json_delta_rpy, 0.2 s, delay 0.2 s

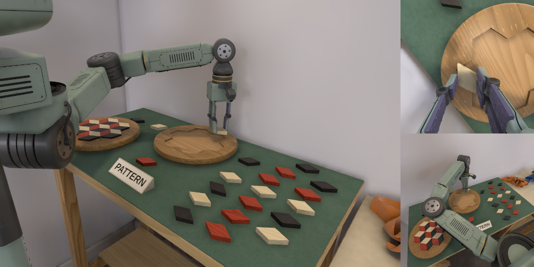R 765 -73 932, 0 0 -100, -84 54 0, 33. Base. Camera 21 -563 1270, 73 56 -38, 62 -79 3

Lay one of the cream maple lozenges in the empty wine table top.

{"arm": {"position": {"x": 1.0, "y": 1.0, "z": -0.5}, "rotation": {"roll": 0.4, "pitch": 0.3, "yaw": 0.1}, "grip": 0.21}}
